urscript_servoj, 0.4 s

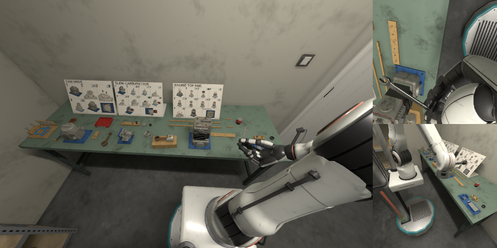R joints 58 9 131 16 88 10, 396 -123 1053, 47 88 -9, -5 -8 -100, 0, tips 22 57 176, 33 75 177, 9 76 178, -15 61 79, -31 60 72. Torso joints 569. Base. Head 3 49. Camera 17 160 1632, 65 4 -76, 5 -100 0
servoj([1.0148, 0.1490, 2.2940, 0.2779, 1.5343, 0.1825])
rq_move(255)
set_thumb([0.022, 0.057, 0.176])
set_index([0.033, 0.075, 0.177])
set_middle([0.009, 0.076, 0.178])
set_ring([-0.015, 0.061, 0.079])
set_little([-0.031, 0.060, 0.072])
set_torso([0.569])
set_base([0.000, 0.000, 0.0000])
set_head([0.0538, 0.8635])

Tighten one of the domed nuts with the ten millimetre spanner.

servoj([0.7619, 0.2028, 1.9939, -0.1716, 2.0132, -0.1125])
set_thumb([0.022, 0.082, 0.165])
set_index([0.030, 0.064, 0.172])
set_middle([0.007, 0.062, 0.171])
set_ring([-0.015, 0.062, 0.079])
set_base([0.000, 0.000, 0.0004])
set_head([0.0562, 0.8636])
